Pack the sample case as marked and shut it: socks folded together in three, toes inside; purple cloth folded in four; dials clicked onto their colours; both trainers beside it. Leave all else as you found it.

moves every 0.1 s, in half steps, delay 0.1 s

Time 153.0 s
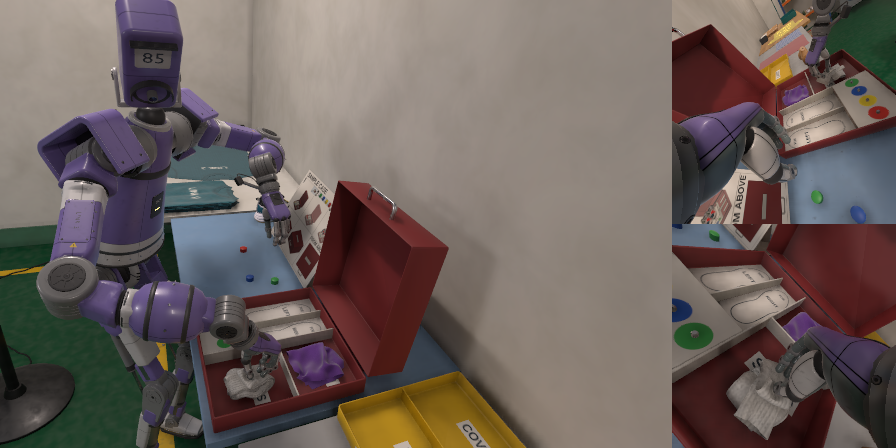C527 R475696431490599491576513564014t515533624i523561626m507561625r490540566e392629408 L471658529500600500439500579034t515478624i524429625m507428625r490460566e449613623

hold
hold
R500500500
R500502500
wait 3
R500504500499500503500
R501508502496500506500
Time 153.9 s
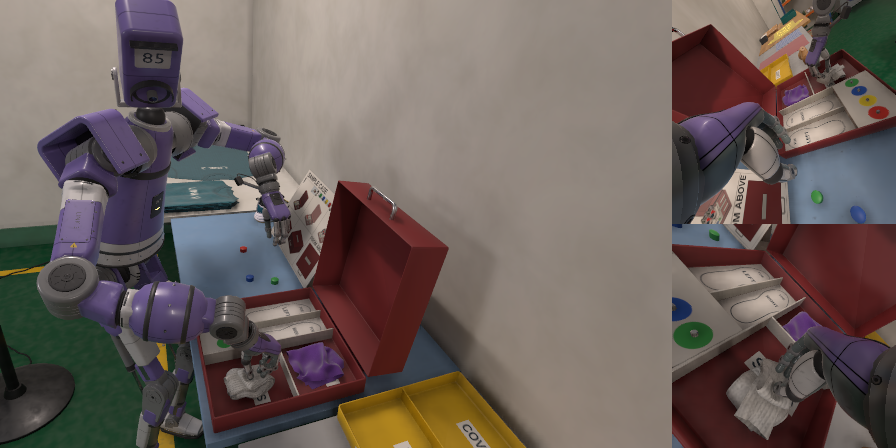C527 R475696431490599491576513564014t515533624i523561626m507561625r490540566e392629408 L471658529500600500439500579034t515478624i524429625m507428625r490460566e449613623

R501508502496500506500
R503508501496500506500
hold
R500502500
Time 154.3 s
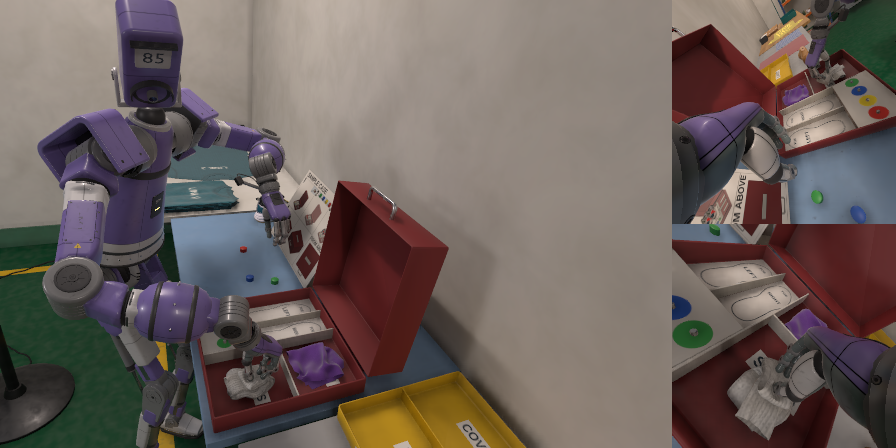C527 R475698431486598489575518563014t515533624i523561626m507561625r490540566e395630410 L471658529500600500439500579034t515478624i524429625m507428625r490460566e449613623

hold
hold
hold
R500502500495500504500t500494501i500505500m500505500
R497502499492500508500t500486500i500511500m500511500
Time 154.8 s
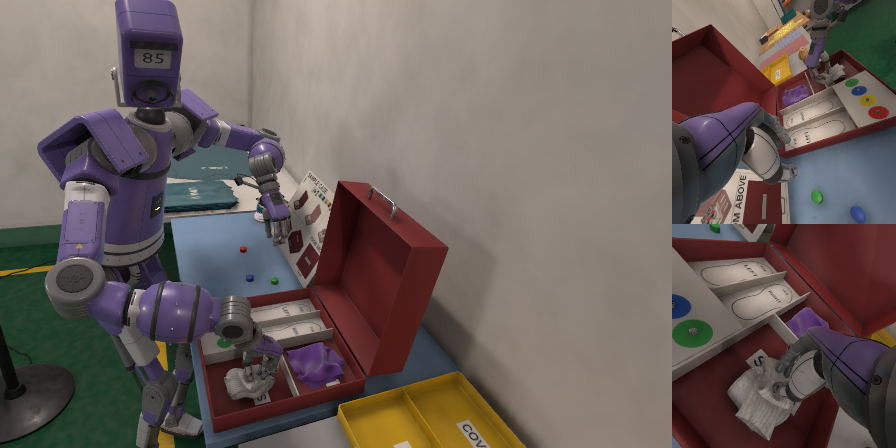C527 R475698431485598488575519563014t515532624i523562626m507562625r490540566e395630410 L471658529500600500439500579034t515478624i524429625m507428625r490460566e449613623

R497502497493500509500t500479500i500515500m500515500
R497504497493500509500t500474498i500518500m500517500
R497504497494500507500t501473497i500522499m500520500
R497504497495500504500t500489499i500520498m499519499
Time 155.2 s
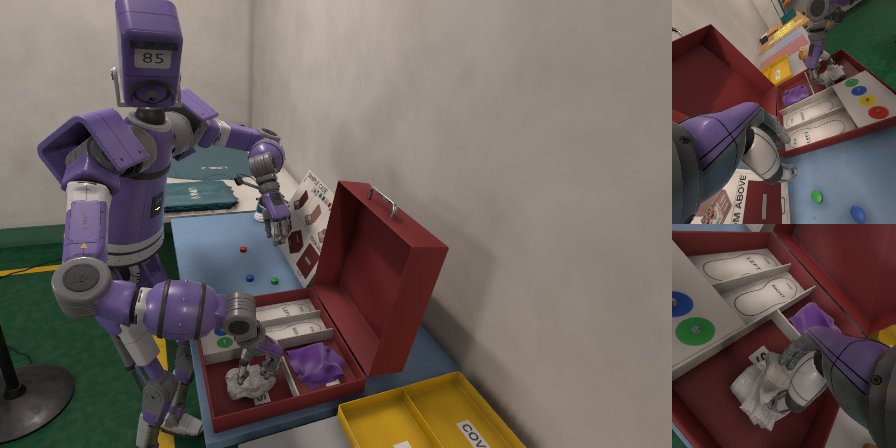C527 R474698430479596482574527562065t515503623i523583626m507582625r490540566e397630410 L471658529500600500439500579034t515478624i524429625m507428625r490460566e449613623

R494504496499500503500t500501501i500516498m499515499
R494504496502500499500m499511500
R493504494503500497500t500504501i500504500m500507500
R493504494503500497500i500499500
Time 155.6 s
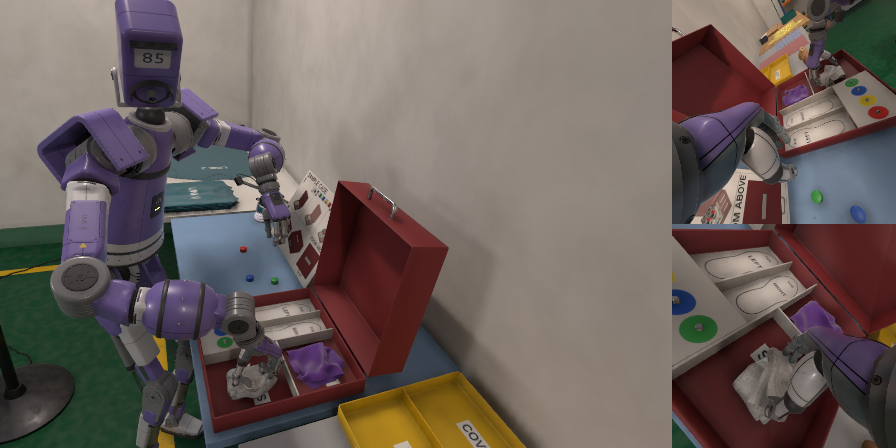C527 R473698429480596483574526562078t515503624i523599624m506593624r490540566e396629410 L471659529500600500439500579034t515478624i524429625m507428625r490460566e449613623

R493502494503500497500i500495501m500504501
R493502494503500497500i500493501m500502501
R493502494504500498500i500493501m500500501
R493504494504500498500i500494501m500498501
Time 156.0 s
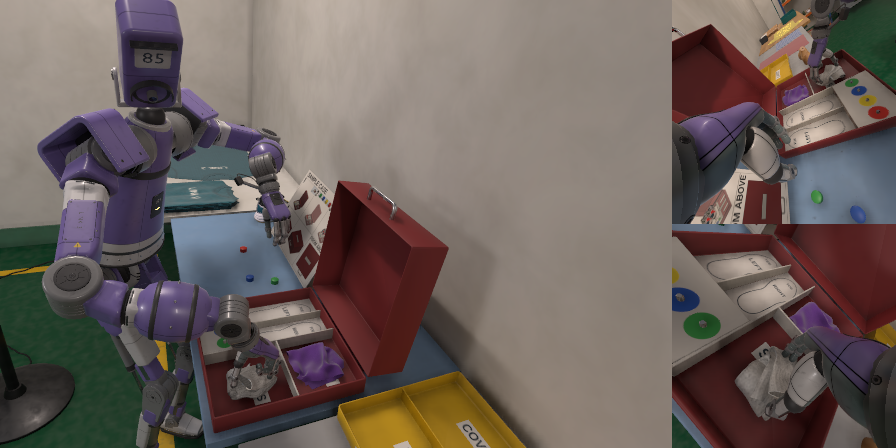C527 R472698429482597485574523563076t515504624i523593625m506596625r490540566e394629409 L471659529500600500439500579034t515478624i524429625m507428625r490460566e449613623

R492502492i501495501m500497501
R492502492501500497500m500495501
R492502492m500494501
R493502494502500499500m500495500
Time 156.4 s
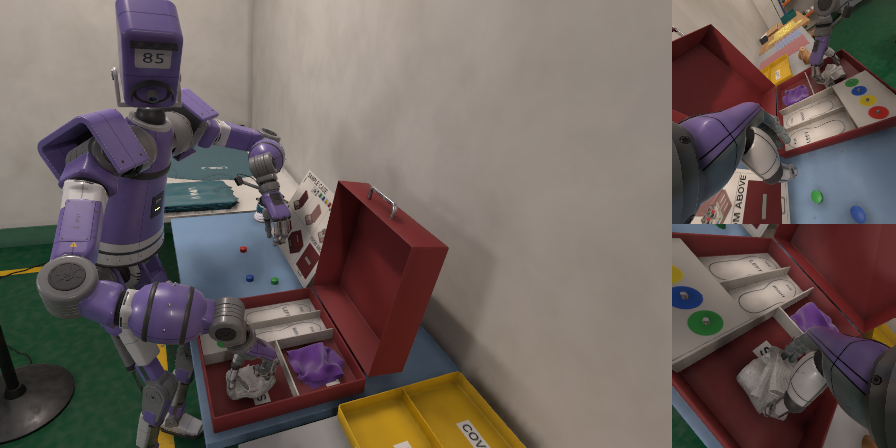C527 R471698427484598487575520563072t515504624i524588626m506593626r490540566e392628408 L471658529500600500439500579034t515478624i524429625m507428625r490460566e449613623

R493502494m500495500
R494502496502500499500i499499500
R497500497i499500500
hold
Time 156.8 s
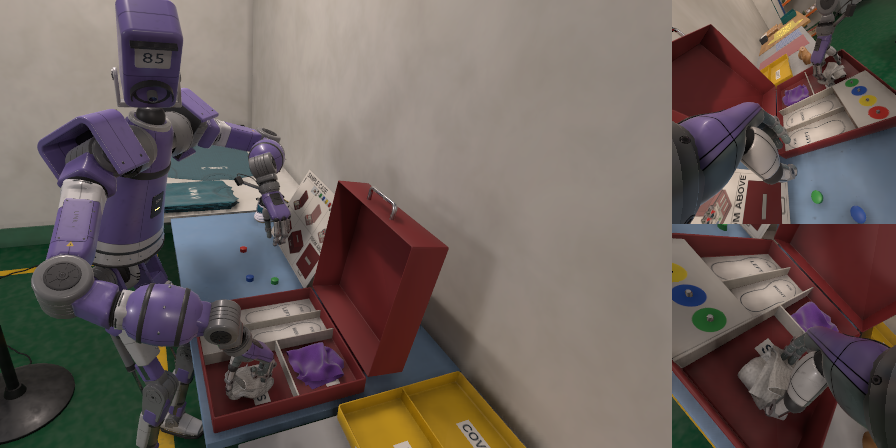C527 R470698427485598488575519563070t515504625i524588626m506589626r490540566e390628407 L471658529500600500439500579034t515478624i524429625m507428625r490460566e449613623

Ri500501500
hold
Ri500501500
hold
R500500500m500500499
R500488500
R500476500
R500470500
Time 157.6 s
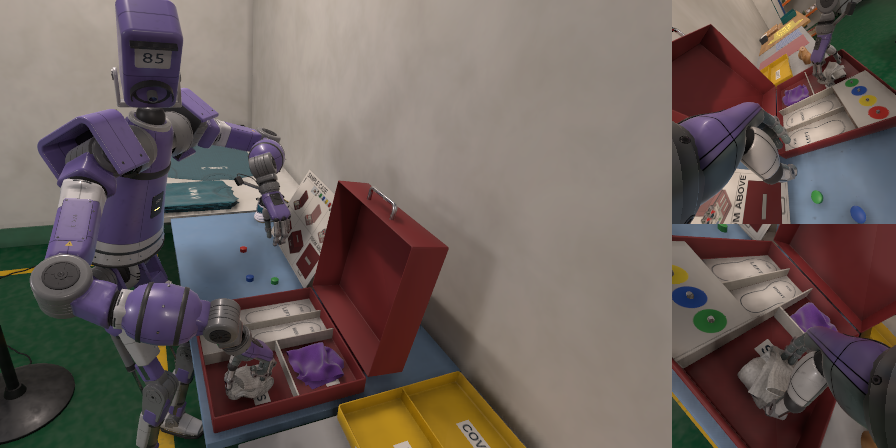C527 R470696427485598488575519563070t515504625i523589626m506589625r490540566e390627407 L471658529500600500439500579034t515478624i524429625m507428625r490460566e449613623

R499470498m500501501
R501468497501502497500
R503464497503504497500
R505456491509506490500
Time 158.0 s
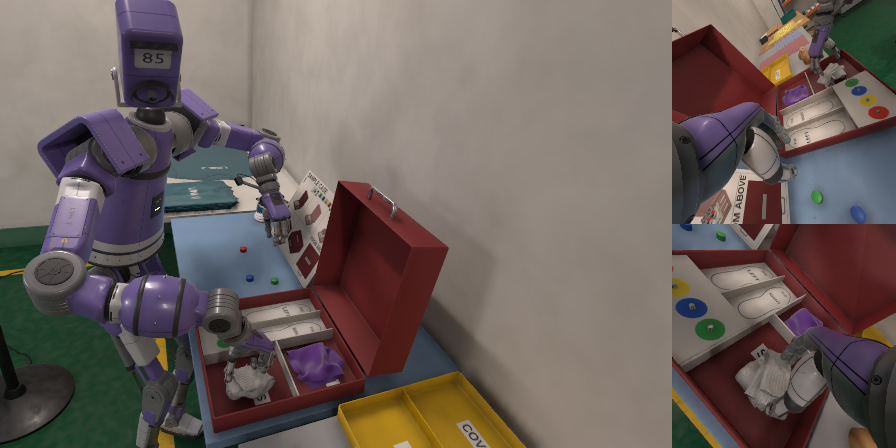C527 R470689426486598489576518562070t515504625i523589626m506590626r490540566e389624405 L471658529500600500439500579034t515478624i524429625m507428625r490460566e449613623

R509446485513510484500
R508446484514510481500
R508454488513508484500
R506472493509506490500
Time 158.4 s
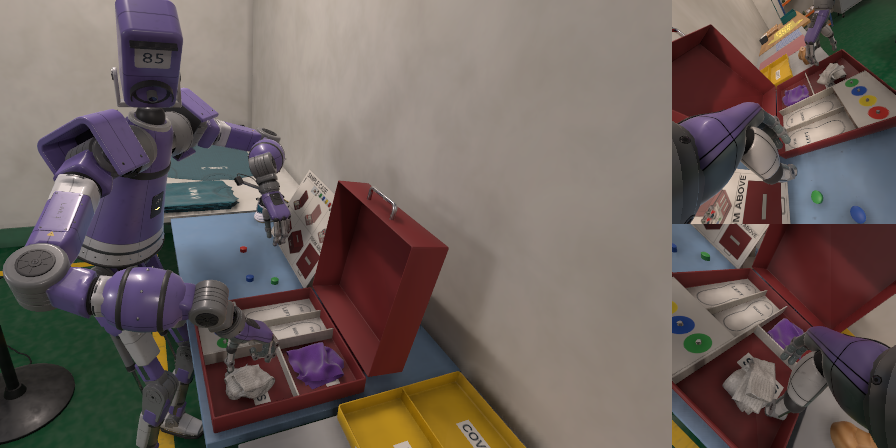C527 R472679424498600498581503558070t515504625i523589626m506590626r490540566e383619402 L471658529500600500439500579034t515478624i524429625m507428625r490460566e449613623

hold
hold
hold
hold
L513490521t500506500i500494500m500494500
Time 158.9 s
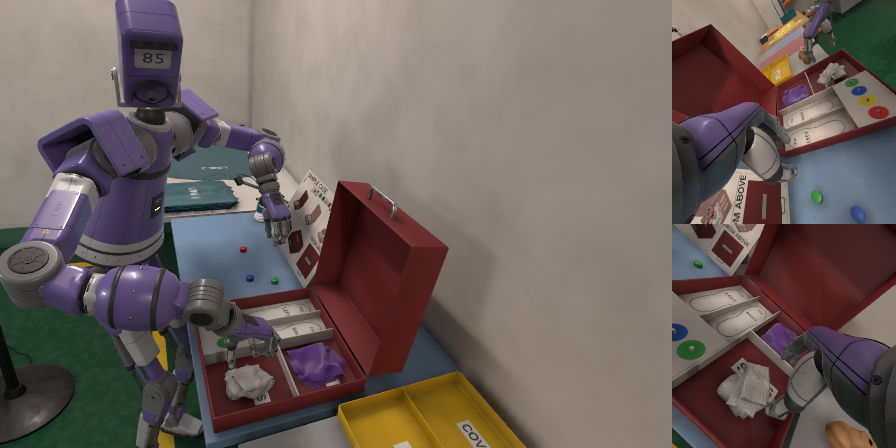C527 R473677424499600500582501557070t515504625i523589626m506590626r490540566e382618402 L471658529500600500439500579034t515478624i524429625m507428625r490460566e449613623

L527478545501498497500
R500498500 L541466572501496497500
L548460584501494497500
L554456592501494497500
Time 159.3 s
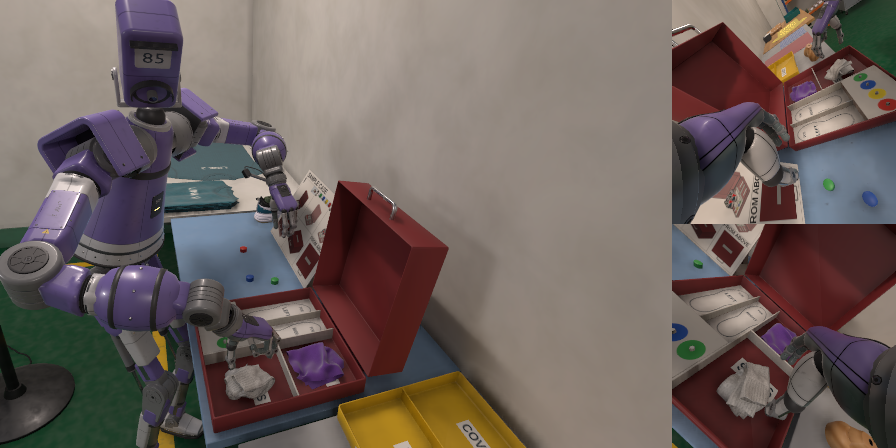C527 R473677424499600500582501557070t515504625i523589626m506590626r490540566e382618402 L478652542501600501437500578046t515483624i524423625m507423625r490460566e441605632

L553456591501494497500
L554456592501494497500
L550456590503494497500
L547452593503488497500
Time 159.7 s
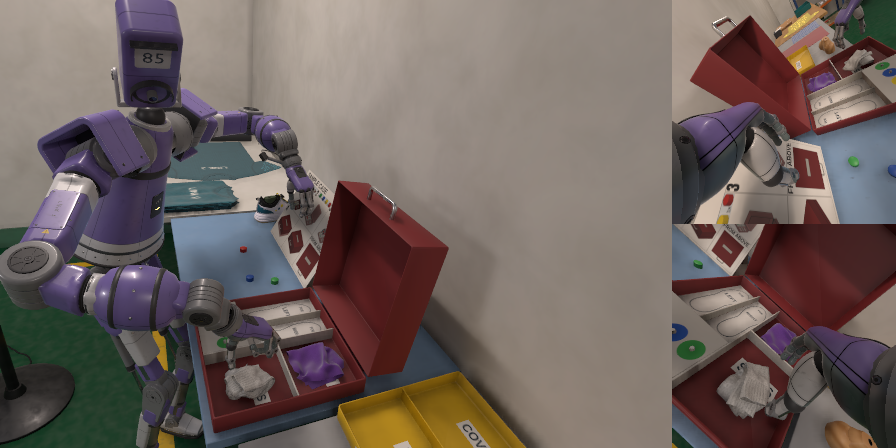C527 R473677423499600500582501557070t515504625i523589626m506590626r490540566e382618402 L489643561504600502434501575046t515483624i524423625m507423625r490460566e430596640

L543452593503482497500
L542452595503480497500
L541456593503480497500
L541462598503480497500
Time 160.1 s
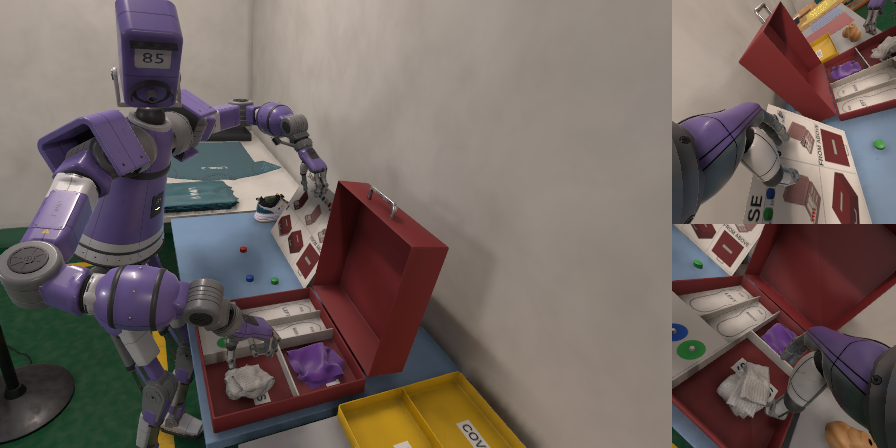C527 R473677423499600500582501557070t515504625i523589626m506590626r490540566e382618402 L498633580506600504425502566046t515483624i524423625m507423625r490460566e422591643

L541468602506480498500
L538478606506482498500
L535488605506484498500
L530504609506486498500
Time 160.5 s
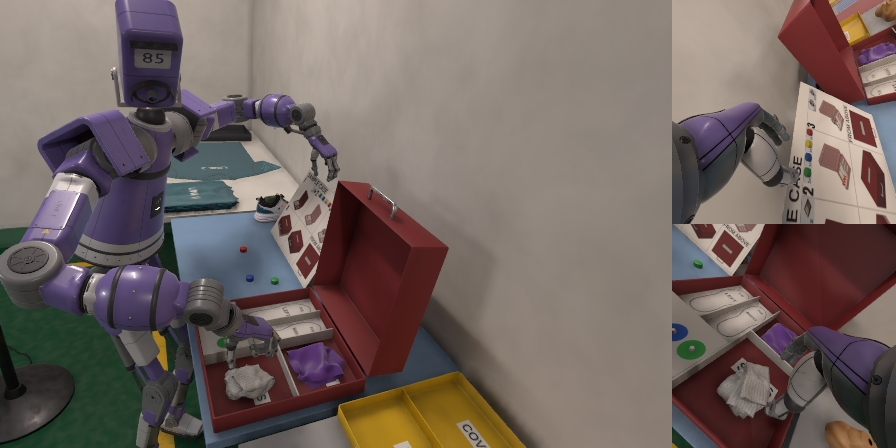C527 R473677423499600500582501557070t515504625i523589626m506590626r490540566e382618402 L505628600506600507417501556046t515483624i524423625m507423625r490460566e418589644

L527518606506488498500
L520538604505492496500
L511554595505500496500
L502572588506506498500
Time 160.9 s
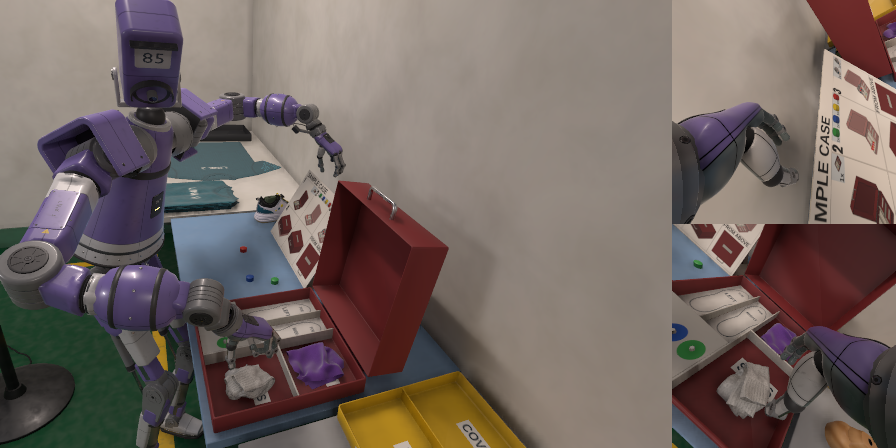C527 R473677423499600500582501557070t515504625i523589626m506590626r490540566e382618402 L510635624508599511414501551046t515483624i524423625m507423625r490460566e414587645

L497582577504508498500
L494590574504510498500
L493590572504510498500
L493590570504510498500
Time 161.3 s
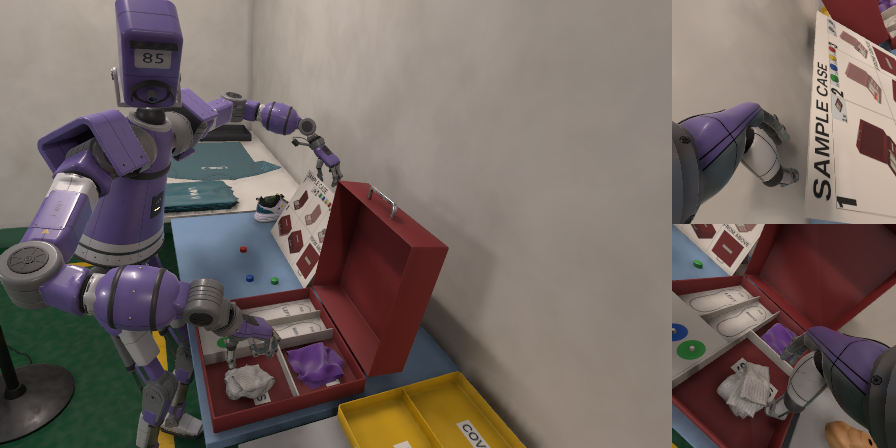C527 R473677423499600500582501557070t515504625i523589626m506590626r490540566e382618402 L509653640509599512418501557046t515483624i524423625m507423625r490460566e415589645

L494586568504508498500
L494574559504508498500
L495558545504506498500
L497532523
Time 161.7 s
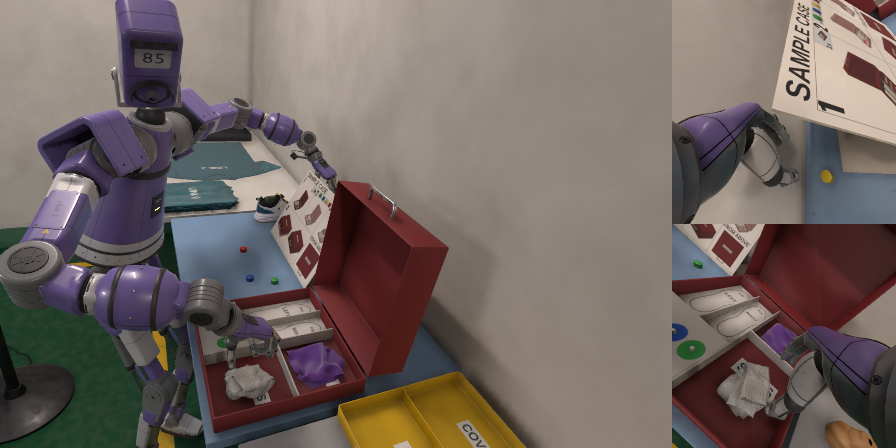C527 R473677424499600500582501557070t515504625i523589626m506590626r490540566e382618402 L508668652511598514421501561046t515483624i524423625m507423625r490460566e420594644

L497510508502502499500
L500500500
hold
hold
hold
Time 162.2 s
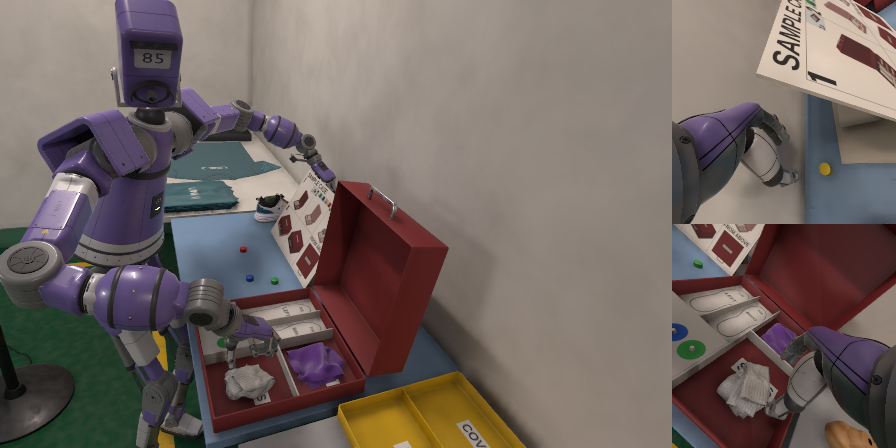C527 R473677423499600500582501557070t515504625i523589626m506590626r490540566e382618402 L508670653512598514421500562046t515483624i524423625m507423625r490460566e420594644

L498526501501502502500
L498554501501504502500
L497580499501506502500
L497590499501506502500
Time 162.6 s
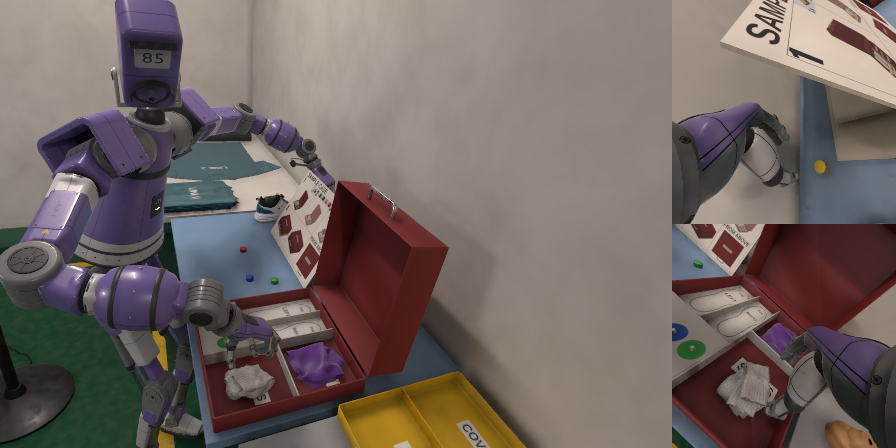C527 R473677423499600500582501557070t515504625i523589626m506590626r490540566e382618402 L507679653511598514423499564046t515483624i524423625m507423625r490460566e424599642

L497586499
L500568500
L500538500
hold
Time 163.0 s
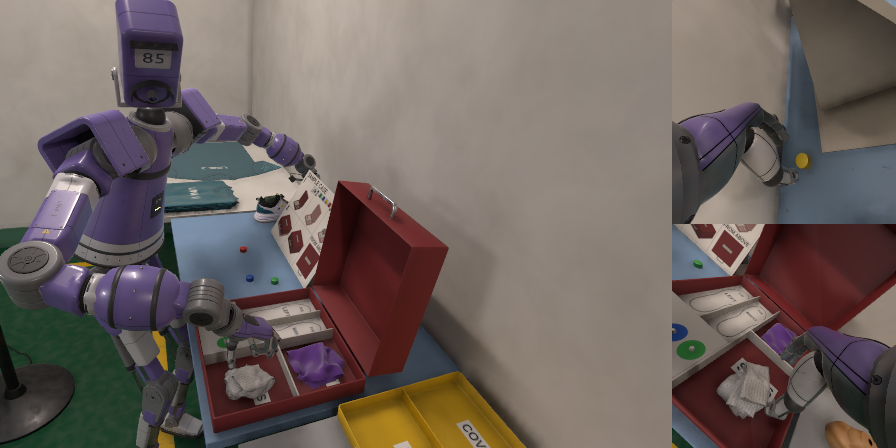C527 R473677423499600500582501557070t515504625i523589626m506590626r490540566e382618402 L507694653510598514424499565046t515483624i524423625m507423625r490460566e429607638

hold
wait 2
L500516500t500494500i500504500m500505500
L500534500
L499544498t500495500i500504500m500505500e510540483
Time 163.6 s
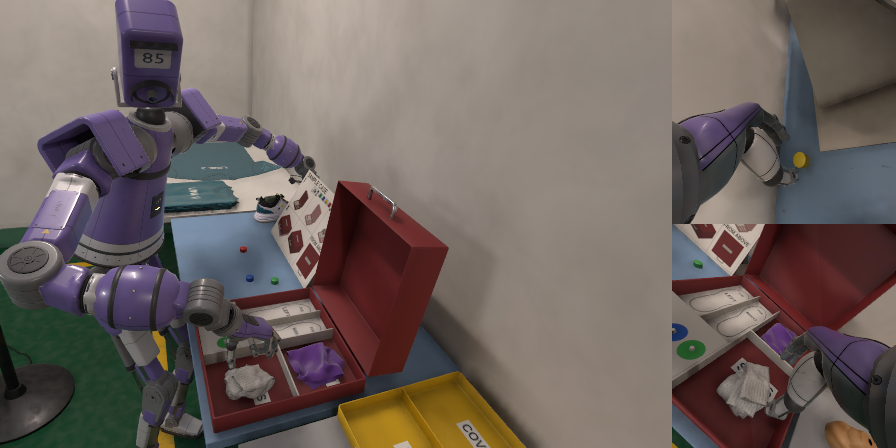C527 R473677423499600500582501557070t515504625i523589626m506590626r490540566e382618402 L507696653510598514424499565041t515480624i524425625m507425625r490460566e430610637

L500538500t500496500i500504500m500505500e506540484
L498526501t500497500i500504500m500505500
Lt500497500i500504500m500505500
Lt500496500i500504500m500505500
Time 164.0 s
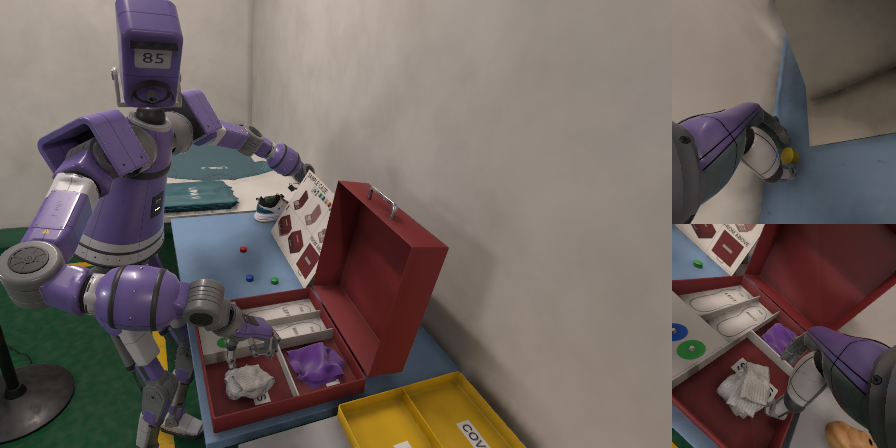C527 R473677424499600500582501557070t515504625i523589626m506590626r490540566e382618402 L507702653510598514424499565030t515476624i524430625m507432625r490460566e431615635

Lt500496500i500504500m500505500
Lt500496500i500504500m500505500
Lt500501500i500504500m499500500
Li500504500
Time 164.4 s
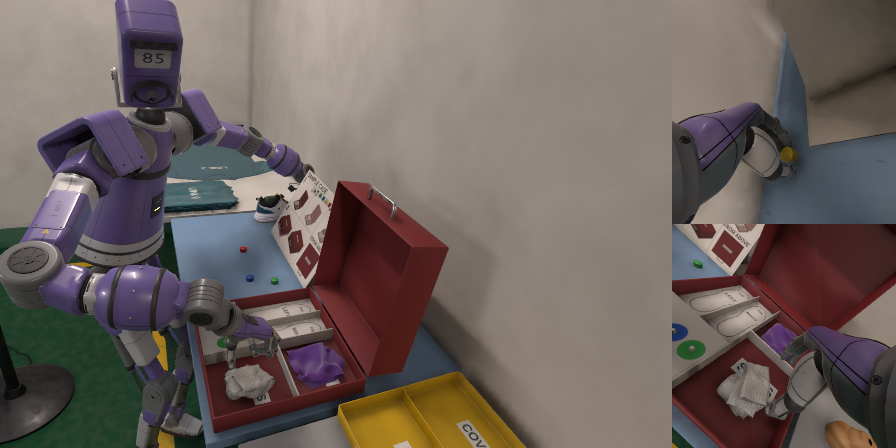C527 R473677423499600500582501557070t515504625i523589626m506590626r490540566e382618402 L507702653511598514424499565022t515473625i524435625m507436626r490460566e431615635

Li500504500
Li500505500
Lt500494499i500501499m500502499
Lt501486497i499503498m500506498r500500497
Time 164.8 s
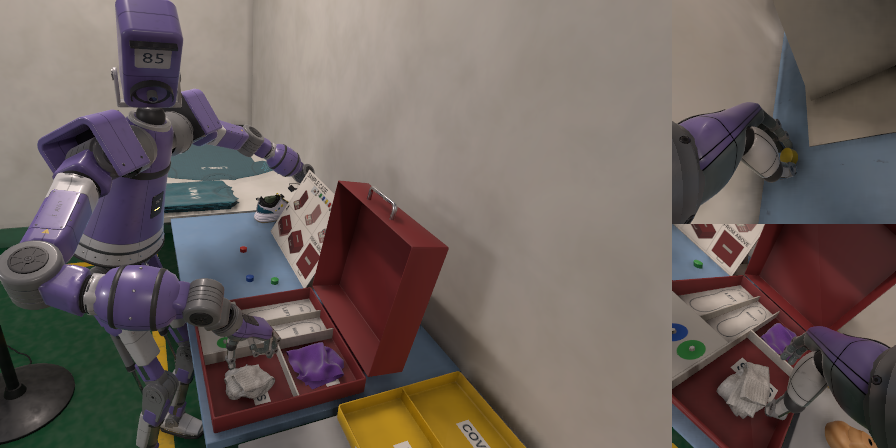C527 R473677423499600500582501557070t515504625i523589626m506590626r490540566e382618402 L507702653511598514424499565023t515475625i524439626m506435625r490460566e431615635

Lt501485496i499504498m500506498
L500496500t502485496i498508498m500507498r500500497
L500474500t502484495i498509497m500509496r500500497
L501446502t502483495i498510497
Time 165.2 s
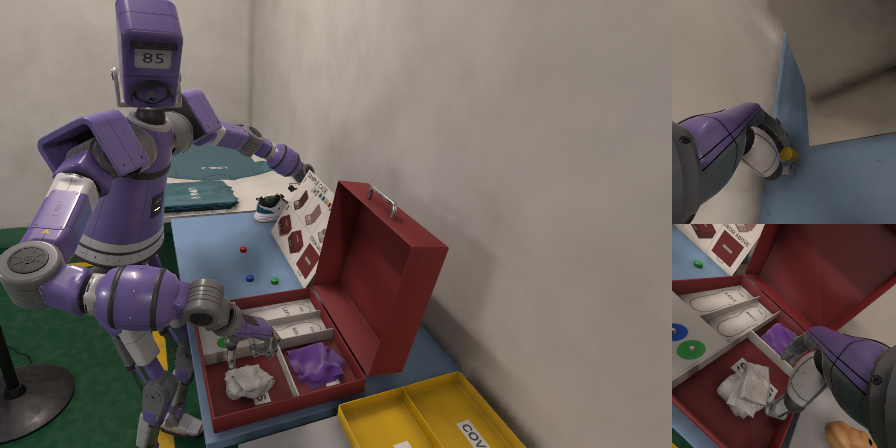C527 R473677423499600500582501557070t515504625i523589626m506590626r490540566e382618402 L507702653510598514424499565019t515471624i524438625m506437625r490460563e430614636

L501418502r500500497
L500402500r500499497
L499388498t502481494i499510497
L500390494t501482494i499509497m500508497r500499497
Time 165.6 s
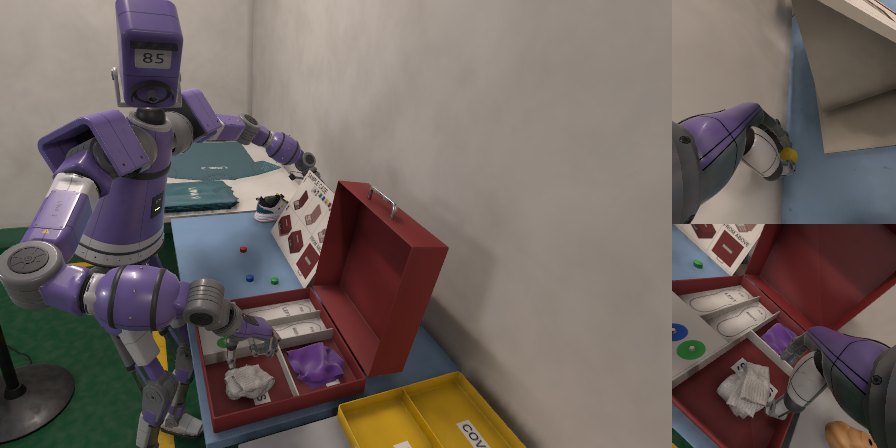C527 R473677423499600500582501557070t515504625i523589626m506590626r490540566e382618402 L507684653511598515424498565018t515471624i523438625m506437624r490459559e424600642

L503388486498498501500t501481494i498510497m500509497
L505390470498496501500t501482495i498509497m500508497r500499498
L505396455498492501500t502483495r500499499
L506404441498490501500t502481494i499510497m500510496r500499499
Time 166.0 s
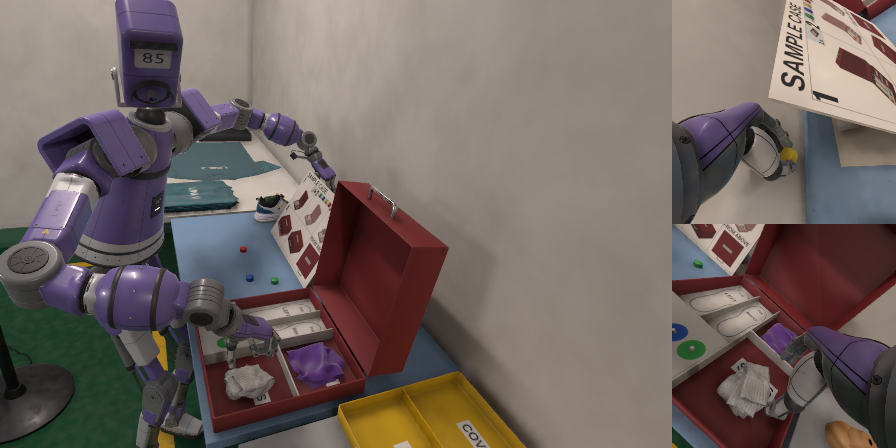C527 R473677423499600500582501557070t515504625i523589626m506590626r490540566e382618402 L508661649510598515423499563018t515471624i524438625m506437625r490458556e417589645

L509410433498488501500t503478493i498511496m500511495
L507412430498488501500t503476491i498513495m499512494
L505416424496488500500t503475490m499513494
L502422417496488500500
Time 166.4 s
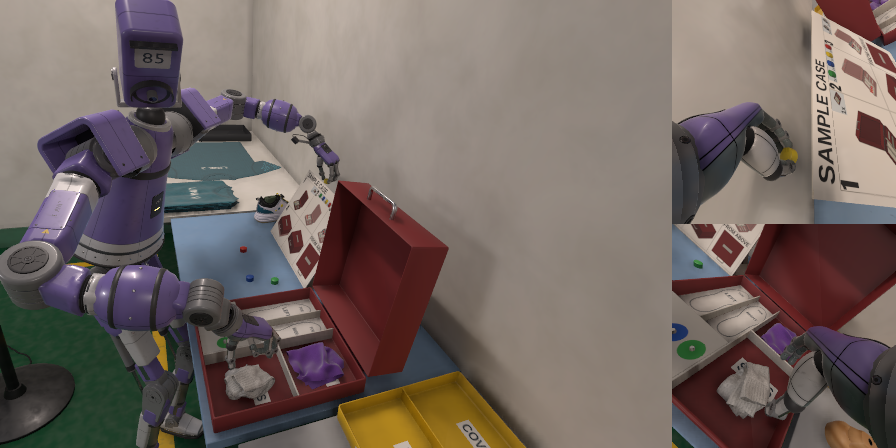C527 R473677423499600500582501557070t515504625i523589626m506590626r490540566e382618402 L509642635509599515418499557018t515470624i524439625m506437624r490457556e413584645

L496436408t503475491m500512495
L490450402
L482468395498504501500
L476482391498508501500
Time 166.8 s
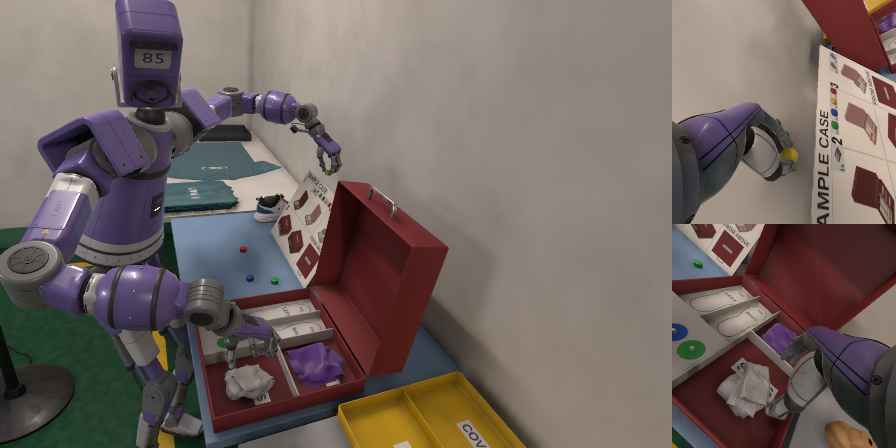C527 R473677423499600500582501557070t515504625i523589626m506590626r490540566e382618402 L508629616508599514415500553017t515470624i524439625m506437624r490457556e414583645

L473496388498510501500
L470506391500510500500
L466516393500508500500
L464522394498506501500
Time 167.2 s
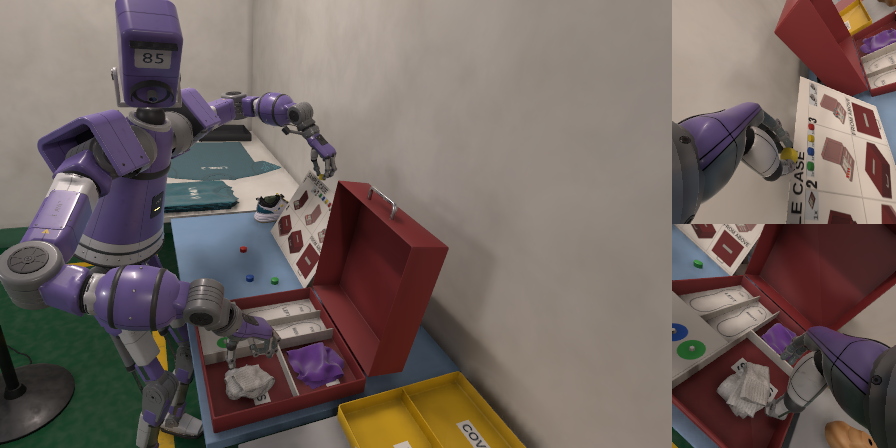C527 R473677423499600500582501557070t515504625i523589626m506590626r490540566e382618402 L502629593509599513419500559017t515470624i524439625m506437625r490457556e419588644

L464528394498506501500
L465532400
L463538401500504500500
L462540403
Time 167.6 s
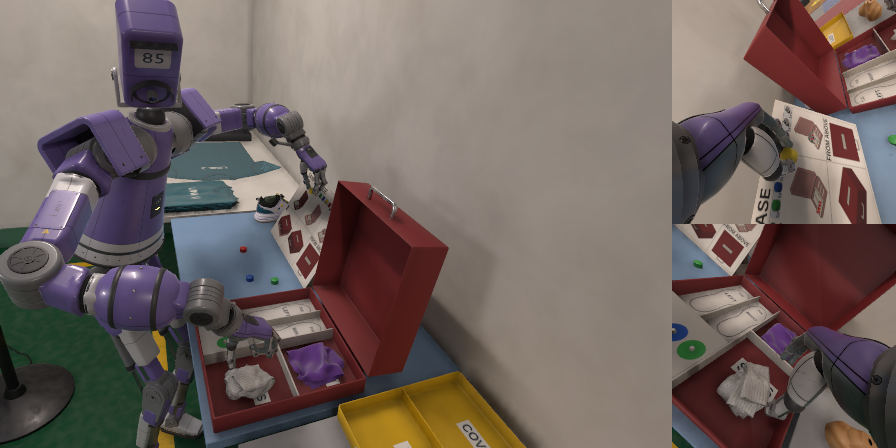C527 R473677423499600500582501557070t515504625i523589626m506590626r490540566e382618402 L494635571509599513421500561017t515470624i524439625m506437625r490457556e429600640

L461542401500504500500
L461542401e563570443
L460542400500504500500e563570433
L461540401e558570422
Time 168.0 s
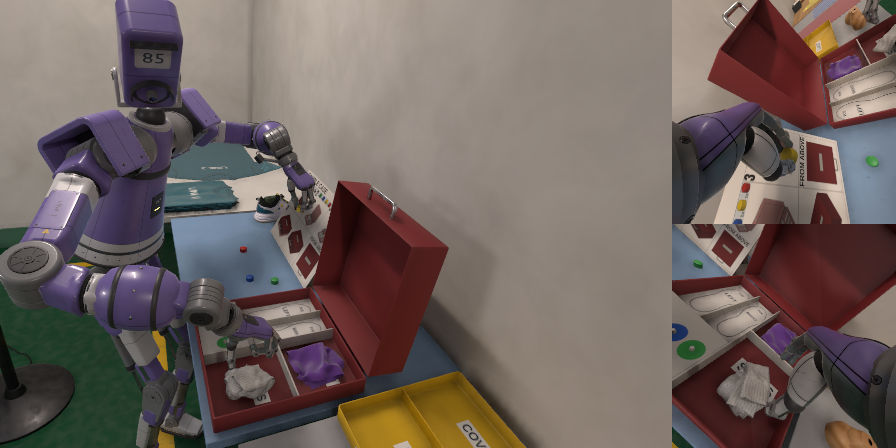C527 R473677424499600500582501557070t515504625i523589626m506590626r490540566e382618402 L486644551510599513422500563017t515470624i524439625m506437625r490457556e442615628

L460542400501504497500e553570413
L459542402e549558410
L455544404500504500500e541554407
L454542406e532552404
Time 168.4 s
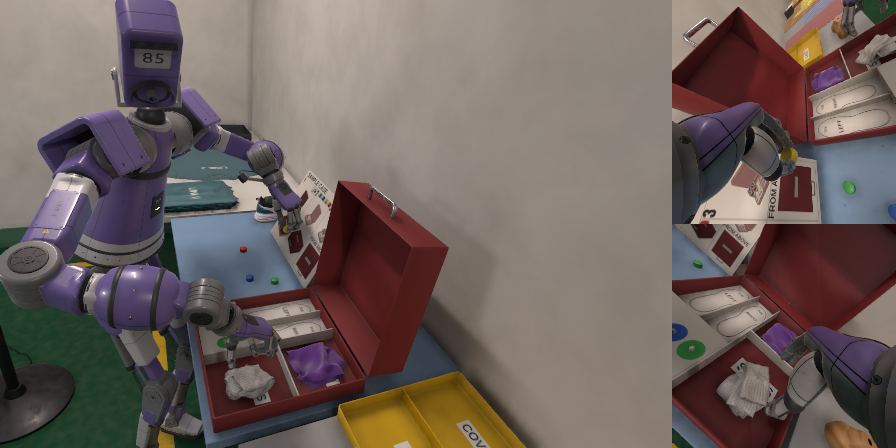C527 R473677423499600500582501557070t515504625i523589626m506590626r490540566e382618402 L478653530511598513424500564017t515470624i524439625m506437625r490457556e453628610

R500500500 L450544406e521554400
L450542410502502499500t504478492m500511495e511550402
L445546410t503480493i497511496m500510496e502548402
L442544414500504500500t503478492i497512495m499511495
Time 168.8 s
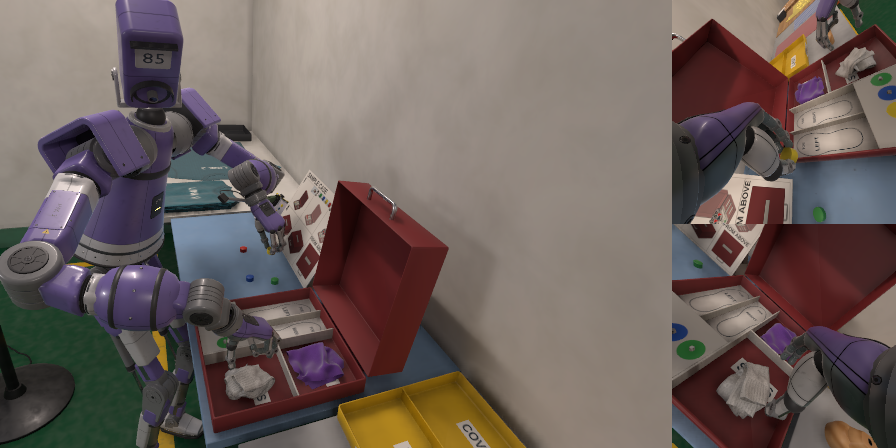C527 R473677423499600500582501557070t515504625i523589626m506590626r490540566e382618402 L469661513511598513424500565017t515470624i524439625m506437624r490457556e456636594

L438546413t503475491i497514495m499512495
L437546416501502502500
L435546417501502502500
L437544418e473524416
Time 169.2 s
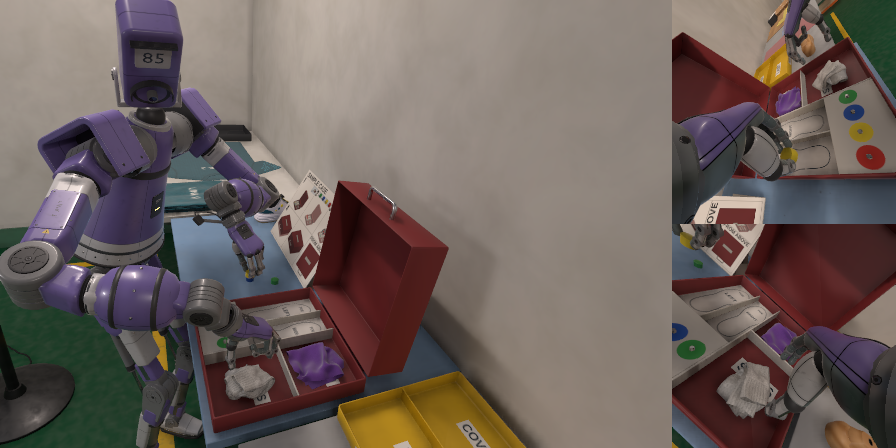C527 R473677424499600500582501557070t515504625i523589626m506590626r490540566e382618402 L457670495511598514426499567017t516470624i524438625m506438624r490457556e453645574

L438546420500502500500e471520419
L443548426500504500500e466520430
L462556451e469520461
L482560477e469524493
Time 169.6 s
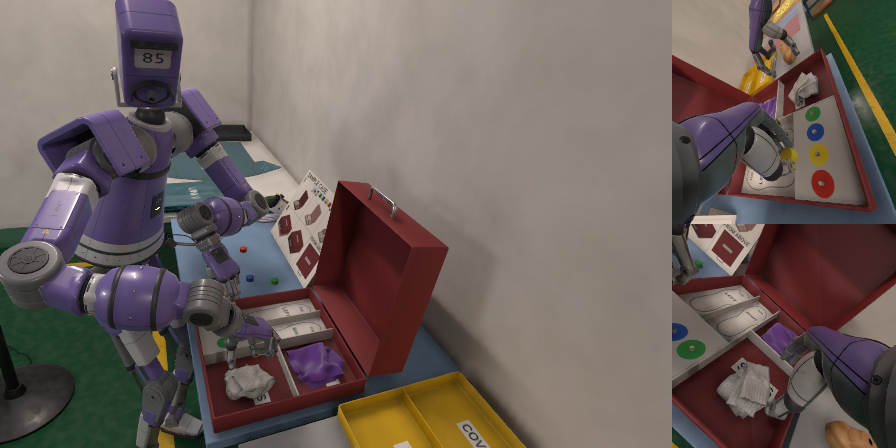C527 R473677423499600500582501557070t515504625i523589626m506590626r490540566e382618402 L443681477511598515427498568017t516470624i524438625m506438624r490457556e445651555

L497548497e476520510
L499532503e487512510
L500518500t501483495i498510497m500508497r500499500
L500512500t501484495
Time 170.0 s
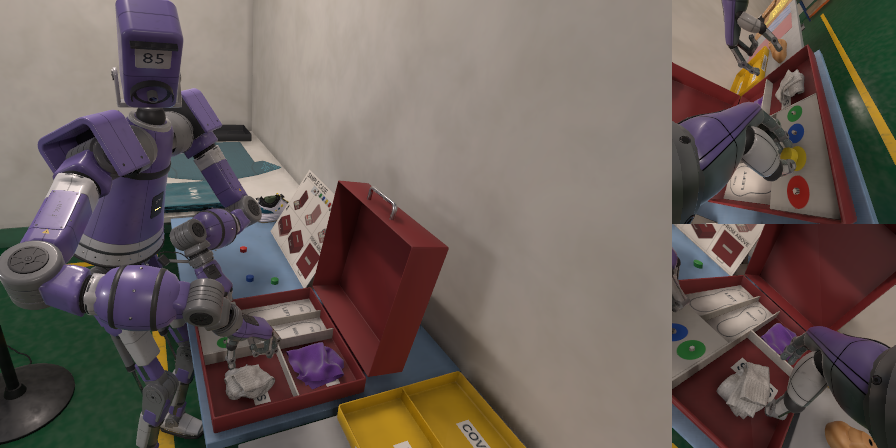C527 R473677424499600500582501557070t515504625i523589626m506590626r490540566e382618402 L442690475511598514427498568017t516470624i524438625m506438624r490457556e442654556

L500506500
hold
hold
hold
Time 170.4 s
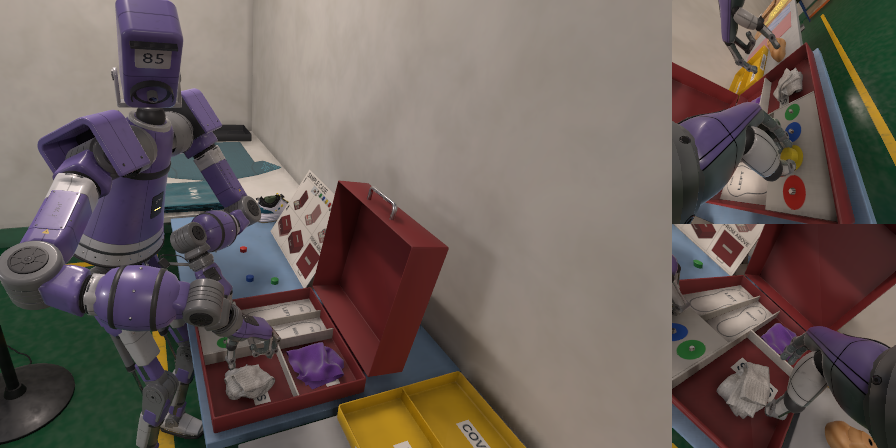C527 R473677423499600500582501557070t515504625i523589626m506590626r490540566e382618402 L442691475511598514427498568018t516471624i523438625m506438625r490456556e442654557

hold
L501506502
L500512500
L500516500
L501518502t501480494i499511496m500509496
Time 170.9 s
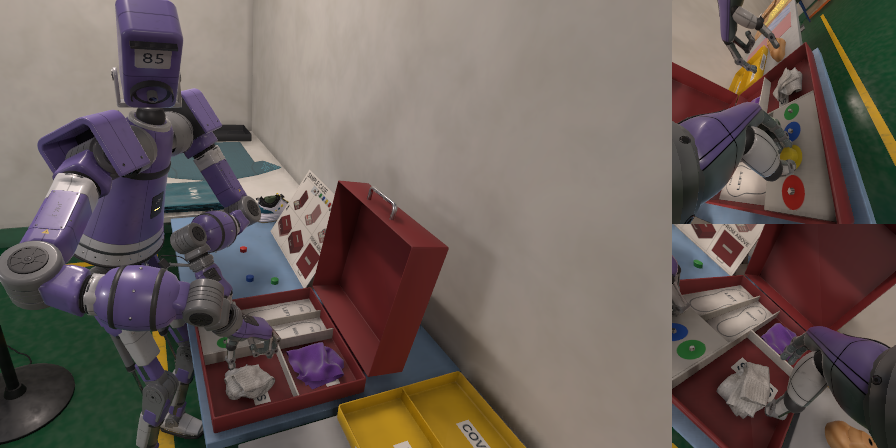C527 R473677423499600500582501557070t515504625i523589626m506590626r490540566e382618402 L442692475511598514427499568018t515471624i523439625m506438625r490456556e441654557

Lt502477492i499512495m500510495
Lt502474491i498513495m500511495
Li498512496
Lm500510496
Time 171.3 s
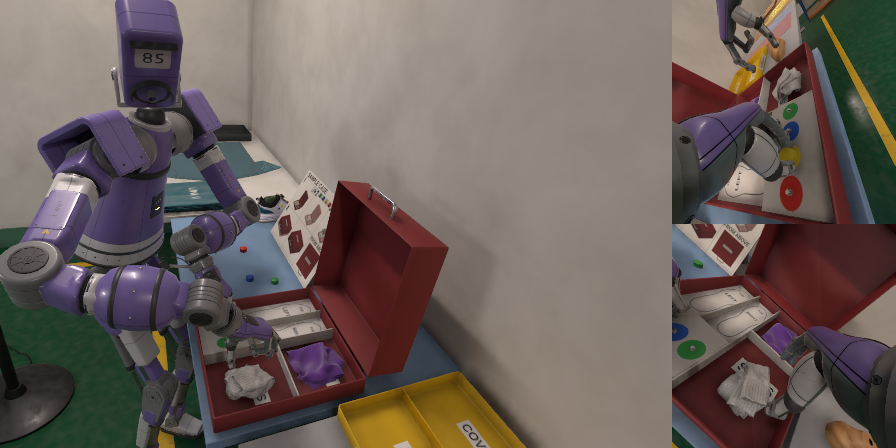C527 R473677424499600500582501557070t515504625i523589626m506590626r490540566e382618402 L442693475511598513427499568017t515471624i524440625m506438623r490456556e441654557

Lt502480494i498509497m500508497
L501510502t500493498i499503499m500503499
L501506502t500501500i500499500m500499500
L501502502t500501500i500499500
L501498502t500501500i500498500m500498500
L501490502t500502500i500498500m500498500
L502476504t500505500i500493500m500494500r500501502
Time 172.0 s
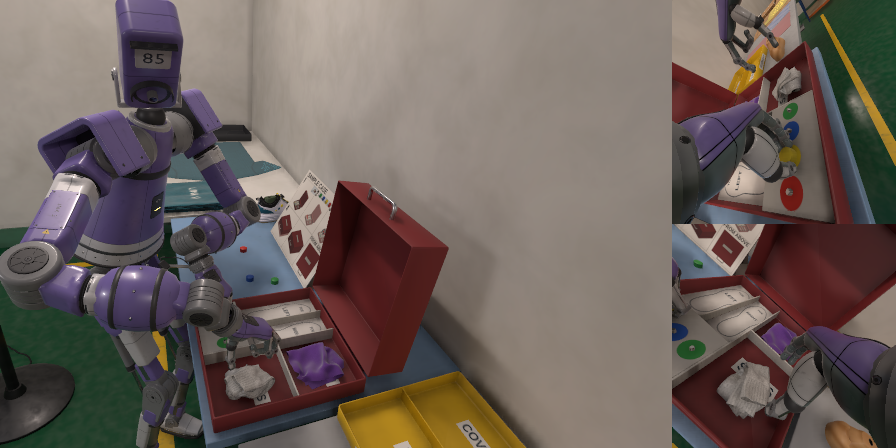C527 R473677423499600500582501557070t515504625i523589626m506590626r490540566e382618402 L442693475511598514427498568023t515474624i524437625m506436624r490456556e441654557

L505450511500502500500t500510500i500485500m500488501r500502505
L512432523499506503500i499487500r500503506e528480514
L528448556498516505500t500505500i499493500m500493501r500502507e540476564
L541476589498526505500e540472618
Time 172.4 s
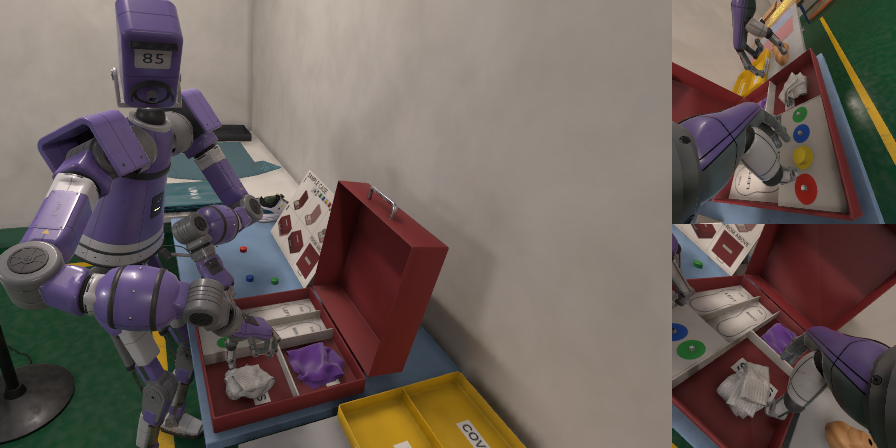C527 R473677423499600500582501557070t515504625i523589626m506590626r490540566e382618402 L443682479510599513430498571044t515483624i524423625m506425625r490459561e446651563

L548494606496532506500r500500503e534464648
L552496608495532509500r500500502e523448659
L551500607495532509500e508438655
L550500605497532508500e497424649
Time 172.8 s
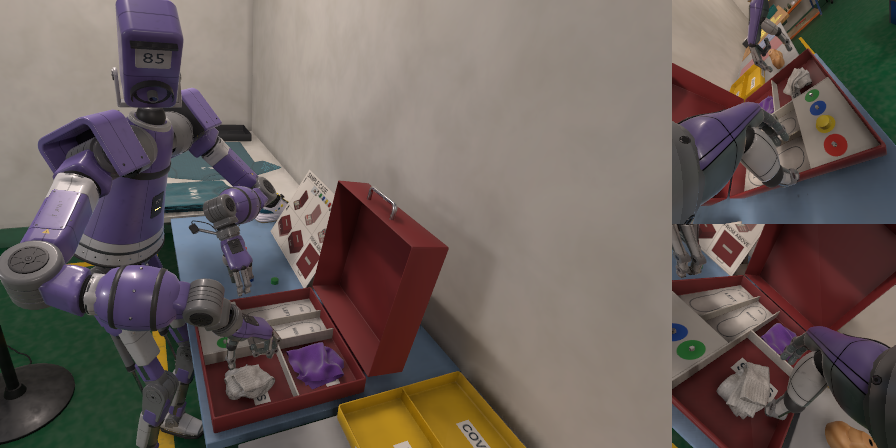C527 R473677424499600500582501557070t515504625i523589626m506590626r490540566e382618402 L453680500508599508447498585046t515484624i523423625m506423625r490460566e451641595

L548504606497530508500
L551502607495530509500
L552506608495532509500
L552506604495532509500
